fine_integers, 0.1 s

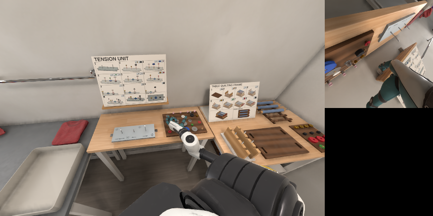R 404 -438 940, 64 -77 0, 73 60 -31, 96, tips 15 -12 123, 23 106 124, 6 106 125, -10 40 66, -21 39 60. Base. Head -37 41. Camera 67 -56 1483, 59 -45 -67, -60 -80 1
40350,-43818,93960,4573,15812,-9319,9600,1509,-1228,12299,2325,10555,12428,614,10631,12533,-997,4011,6624,-2104,3918,6009,0,0,0,-6417,7193

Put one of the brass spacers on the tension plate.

39641,-44654,93218,5173,16004,-9413,9600,1492,-1200,12307,2261,10564,12424,545,10632,12533,-1011,3980,6630,-2105,3896,6027,8,14,5,-6415,7193
